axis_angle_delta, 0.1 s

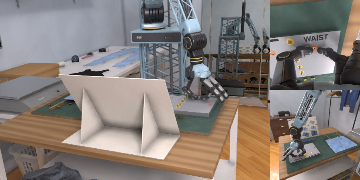R 586 434 35, 1 7 -100, 14 99 7, 12, tips 0 -18 158, 30 121 159, 0 17 160, -30 122 159. Base. Camera 1952 777 520, -86 -43 -29, -43 90 -7

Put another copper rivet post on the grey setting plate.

position: 0.0 0.0 0.2; gripper: 1.3; thumb: 0.0 -0.1 0.1; index: 0.0 0.1 -0.1; middle: 0.0 0.0 0.0; ring: 0.0 0.1 -0.1
base: 0.0 0.0 0.0
